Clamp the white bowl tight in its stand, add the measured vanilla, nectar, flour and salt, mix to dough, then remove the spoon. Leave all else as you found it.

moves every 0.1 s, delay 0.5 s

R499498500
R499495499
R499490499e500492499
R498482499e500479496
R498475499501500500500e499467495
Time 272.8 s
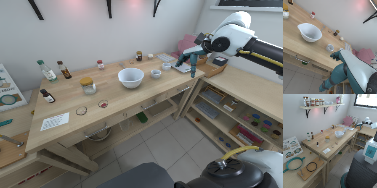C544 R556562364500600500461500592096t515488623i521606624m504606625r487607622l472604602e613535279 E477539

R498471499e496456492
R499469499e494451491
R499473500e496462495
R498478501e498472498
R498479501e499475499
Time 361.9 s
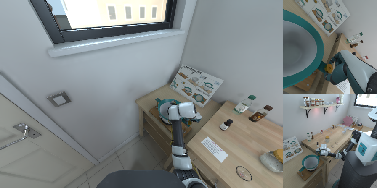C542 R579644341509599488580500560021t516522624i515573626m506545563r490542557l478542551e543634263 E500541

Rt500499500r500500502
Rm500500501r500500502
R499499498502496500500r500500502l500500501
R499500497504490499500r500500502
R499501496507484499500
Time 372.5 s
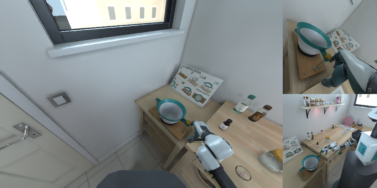C542 R580648328504596529514471595044t515504624i514582626m506544574r490540566l479539560e589620213 E500541

R492499504i500510499
R492499505i499511499
R493499507i500512499
R494499508i500513499
R495499508i500515498
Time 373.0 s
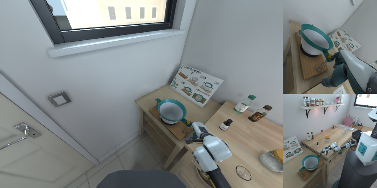C542 R577648327504596529513471595044t515504625i517583626m506544574r490540566l479539560e585624212 E500541

R496499509i499516498
R497499510i498517498
R499499510i498517497
R500500509i497517497
R502500508
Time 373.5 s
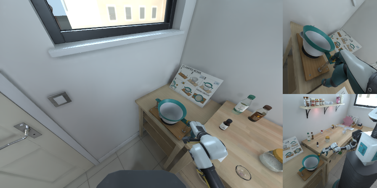C542 R574648328504596529513471595044t515504624i516583626m506544574r490540566l479539560e578628215 E500541

R503500508i496515497
R503499508i496505498
R502499506i498496500
R502499504i501489502
R502499503i502489503
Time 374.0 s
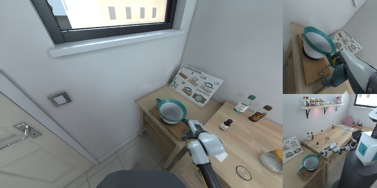C542 R573648331504596529512471595047t515504624i518588626m506544574r490540566l479539560e574631218 E500541

R503499503i502490502
R504500503i501491501
R506500501i500492501
R506500500i499493501
R506500498
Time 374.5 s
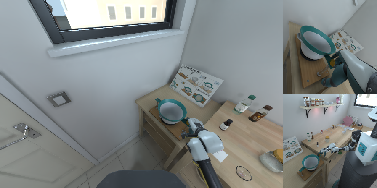C542 R575648334504596529513471595052t515504624i514598623m506544574r490540566l479539560e575631220 E500541

R506500497i498492500
R505500496i498492500
R504500495
R504499494i498491500
R504499492i498490500
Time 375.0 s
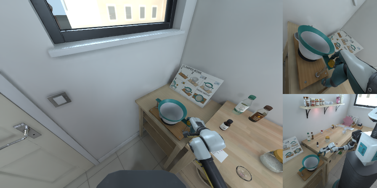C542 R577648335504596529512471595049t515504624i517592626m506544574r490540566l479539560e580629220 E500541

R502499492i500489501
R500499492
R498498492i501489501
R497498492i502489501
R496498493
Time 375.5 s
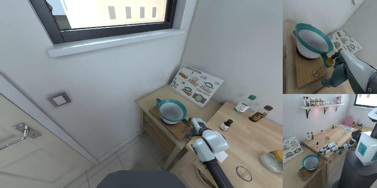C542 R580648334504596529512471595049t515504624i514592625m506544574r490540566l479539560e586625218 E500541

R495498493i504490501
R494498493
R493498494
R492497495i504495500
R491497495
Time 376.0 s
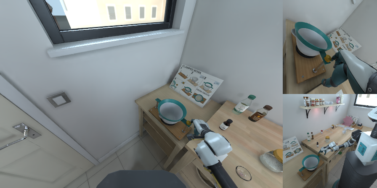C542 R581648331504596529513471595048t515504624i512590625m506544574r490540566l479539560e589622216 E500541

R489496496
R487495496i506491501
R497498500500500500500i507489501
hold
Ri506492501
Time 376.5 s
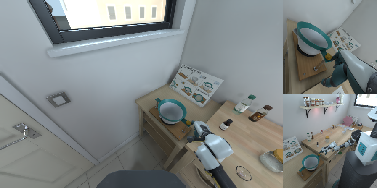C542 R580648328504596528514472595047t515504624i512589625m506544574r490540566l479539560e589621213 E500541

Ri504499501
Ri504500501
Ri504501500
R497499501t500503500i502495500
R500497500499495500500t500511500i499495500
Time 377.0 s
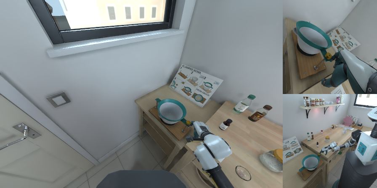C542 R580648328505596527516472595044t515504624i516582625m506544574r490540566l479539560e587622214 E500541

R504495498497492499500t500511500
R507492498495491499500t500510500i498496500
R505490499495491500500t500502500i500494499m500500499l500500499
R504489501496493500500i500498500m500499500l501500500
R501492502496495499500t500502499i500497499m500499500e546425528
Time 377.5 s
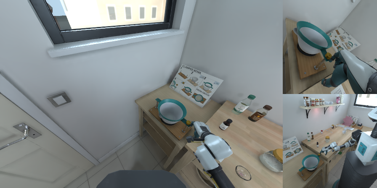C542 R580648328505596528516472595043t515505624i517582626m506544574r490540566l479539560e588622213 E500541

R498495502497496499500t500509499i500492499m500500498r500500498l500501498e528446525
Rt500503500i500502500m500501500r501500500l500501500e511476513
R497498502r500500501l500500501
Rr500500501
Ri499502500
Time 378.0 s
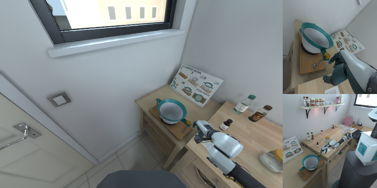C542 R583645326502598522502478597028t515515625i516573625m506543574r490540566l479539559e614595218 E500541

Rt500499500
Rt500498500i500501500
R499497505500501500500i500501500e488528490
R495493509e474555486
R490491511500499500500
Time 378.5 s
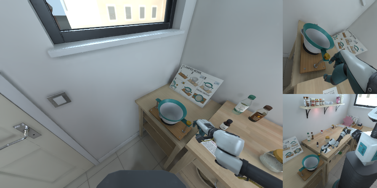C542 R583644326502598520499480598025t515519624i516575625m506544574r490540566l479539560e621581225 E500541

R489492515497494500500
R491494519495489499500
R494496520493486499500
R496497518492485499500
R496497517492484499500
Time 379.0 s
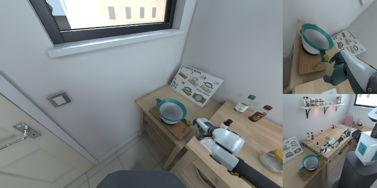C542 R582642328502598520500480598028t515517624i515576625m506544574r490540566l479539560e616592222 E500541

R496498515493485499500
R496498513494487499500
R497498510495490499500
R497498507497493500500
R498498504498495500500
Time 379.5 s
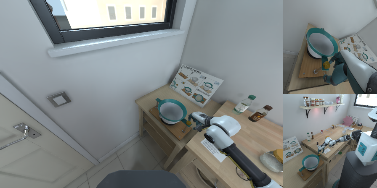C542 R580640336500600509479491597028t515517624i515576625m506544574r490540566l479539560e607608230 E500541

R499498502
hold
hold
R499506499
R499513499
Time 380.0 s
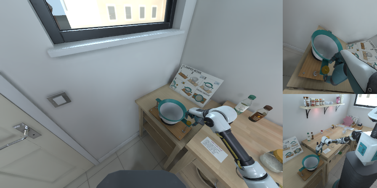C542 R578640341500600501461499592028t515517624i515576625m506544574r490540566l479539560e601614243 E500541

R499515499
R499510499
R498505499
hold
hold
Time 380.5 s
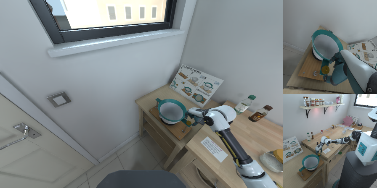C542 R578642341500600500460500592028t515517624i515576625m506544574r490540566l479539560e600615244 E500541

R499500501
hold
Rt500505500i500496500
Ri500496500
Rt500505500i500495500
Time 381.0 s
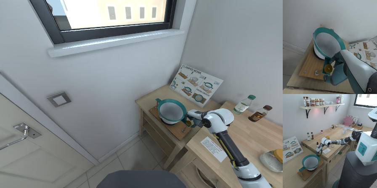C542 R578645341500600500460499592027t515517624i515575625m506544574r490540566l479539560e598617243 E500541

Rt500504500i500495500
Rt500504500i500495500
Rt500504500i500495500
Rt500504500i500499500
Rt500507498i501492498l500500499
Rt502522493i504477492m500500497r500500497l500500498
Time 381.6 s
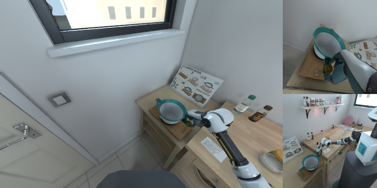C542 R578646341500600500460500592020t515522624i515570625m506544574r490540566l479539560e598617242 E500541

Rt504535486i506465484l501500497
Rt504538483i506463481m500500497r500500497
Ri506462481m500500497r500500497l501501497
Rt504538483m500500497r500500497
Rm500500497r500500497l500500498
Rm500500497r500500497l500500498
hold
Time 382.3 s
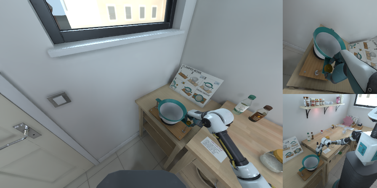C542 R578646341500600500460500592013t515527624i516566625m506544572r490540564l479539558e598617243 E500541

Rm500500497r500501498l500501498
hold
hold
R499498500500506500500m500501498r499501498l500501499
R499498500500512500500
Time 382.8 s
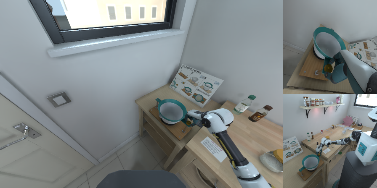C542 R578646341500600500460500592012t515527624i516566625m507544567r490540559l479540554e598617243 E500541

R499498500500516500500
R499498500500516499500t506538483r500502499l500500499
R499498500500516499500
R500498500500516500500t510537483
R500498500500516500500
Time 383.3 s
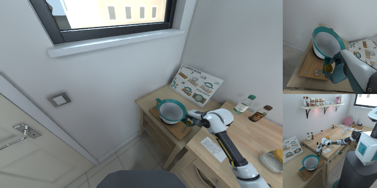C542 R578646341500600500465500594013t514527624i516566625m507545563r490541557l478541552e597618242 E500541

R500498500500515499500t513537483
R500498500500512499500
R499499500500499500500
R499499500500495500500t515538483i505463482
hold
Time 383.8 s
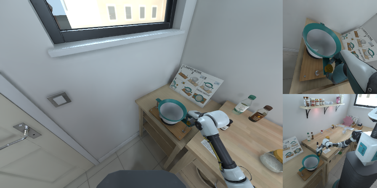C542 R579646341499600500492500600012t509528624i517566625m507545563r490543556l478541551e589624242 E500541

hold
hold
R499499499500504500500t515539482i506464482
R499498499500508500500
R499498499500510500500
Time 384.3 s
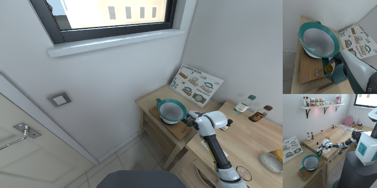C542 R578646341499600501498499600013t510527624i517565625m507545563r490543556l478541551e585627242 E500541

R499499499500509500500
R499499499500506500500t516539482
hold
hold
R499498499499503500500t517539481i506464483
